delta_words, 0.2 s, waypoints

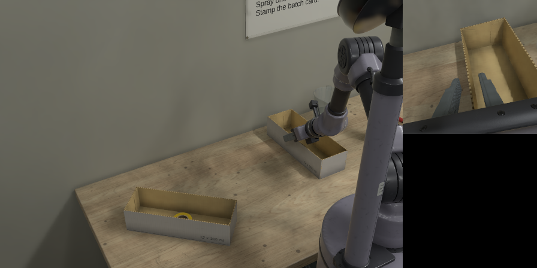R 289 1011 1479, -35 65 67, 89 1 46, 34. Camera 1092, -2 55 83, 100 4 0

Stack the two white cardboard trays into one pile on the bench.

R left 2 down 17 away 3 tipaway 0
